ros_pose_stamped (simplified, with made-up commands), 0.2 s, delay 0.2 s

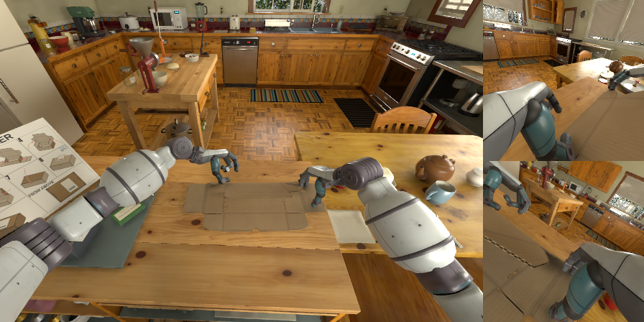R 718 -174 24, -2 12 -99, 93 37 3, 79, tips 24 9 154, 30 108 155, 5 109 155. L 748 142 40, -22 -57 -79, -94 34 2, 31, tips 24 -24 138, 23 -96 140, 8 -54 93. Base. Head 9 41. Camera 158 13 647, 75 11 -66, 15 -99 0
right_pose: {position: {x: 0.7177, y: -0.1736, z: 0.0242}, orientation: {x: -0.558, y: -0.828, z: -0.045, w: 0.042}}
right_gripper: {position: 0.0793}
right_thumb: {thumb_x: 0.0235, thumb_y: 0.0090, thumb_z: 0.1538}
right_index: {index_x: 0.0299, index_y: 0.1084, index_z: 0.1546}
right_middle: {middle_x: 0.0048, middle_y: 0.1089, middle_z: 0.1546}
left_pose: {position: {x: 0.7485, y: 0.1417, z: 0.0405}, orientation: {x: 0.544, y: -0.774, z: 0.178, w: 0.270}}
left_gripper: {position: 0.0309}
left_thumb: {thumb_x: 0.0236, thumb_y: -0.0237, thumb_z: 0.1376}
left_index: {index_x: 0.0234, index_y: -0.0956, index_z: 0.1396}
left_middle: {middle_x: 0.0083, middle_y: -0.0544, middle_z: 0.0934}
base: {forward: 0.0000, left: 0.0000, turn_left: 0.000}
head: {pan: 0.151, tilt: 0.720}

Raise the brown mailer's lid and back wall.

right_pose: {position: {x: 0.7165, y: -0.1725, z: -0.0043}, orientation: {x: -0.564, y: -0.823, z: -0.043, w: 0.057}}
right_gripper: {position: 0.0762}
right_thumb: {thumb_x: 0.0286, thumb_y: 0.0132, thumb_z: 0.1538}
right_index: {index_x: 0.0299, index_y: 0.1080, index_z: 0.1547}
right_middle: {middle_x: 0.0038, middle_y: 0.1118, middle_z: 0.1566}
left_pose: {position: {x: 0.7511, y: 0.1400, z: 0.0283}, orientation: {x: 0.542, y: -0.775, z: 0.190, w: 0.264}}
left_gripper: {position: 0.0344}
left_thumb: {thumb_x: 0.0159, thumb_y: -0.0200, thumb_z: 0.1387}
left_middle: {middle_x: 0.0085, middle_y: -0.0546, middle_z: 0.0936}
base: {forward: -0.0001, left: 0.0000, turn_left: 0.000}
